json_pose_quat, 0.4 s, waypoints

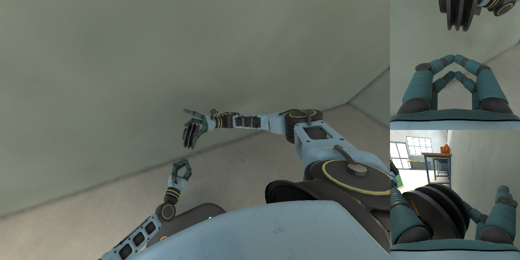R 502 -146 584, 16 98 10, 99 -16 4, 112, tips 19 -94 113, 19 80 125, -19 16 130, -19 -31 131. L 389 -85 439, 77 -63 -12, -63 -77 2, 0, tips 19 5 130, 19 -8 130, -19 -7 130, -19 6 130. Base. Head -22 52. Camera 125 -31 1057, 57 -23 -79, -38 -93 0
{"right": {"position": [0.502, -0.146, 0.584], "rotation": [0.469, -0.503, -0.444, -0.574], "gripper": 0.112, "thumb": [0.019, -0.094, 0.113], "index": [0.019, 0.080, 0.125], "middle": [-0.019, 0.016, 0.130], "ring": [-0.019, -0.031, 0.131]}, "left": {"position": [0.389, -0.085, 0.439], "rotation": [0.231, 0.708, -0.245, 0.621], "gripper": 0.000, "thumb": [0.019, 0.005, 0.130], "index": [0.019, -0.008, 0.130], "middle": [-0.019, -0.007, 0.130], "ring": [-0.019, 0.006, 0.130]}, "base": [0.000, 0.000, 0.000], "head": [-0.387, 0.907]}

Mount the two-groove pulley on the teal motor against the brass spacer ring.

{"right": {"position": [0.501, -0.143, 0.595], "rotation": [0.483, -0.517, -0.436, -0.556], "thumb": [0.019, -0.092, 0.115], "middle": [-0.019, 0.017, 0.129]}, "left": {"position": [0.389, -0.092, 0.435], "rotation": [0.226, 0.709, -0.258, 0.617], "thumb": [0.019, 0.004, 0.129], "index": [0.019, -0.004, 0.129], "middle": [-0.019, -0.003, 0.129], "ring": [-0.019, 0.004, 0.129]}}
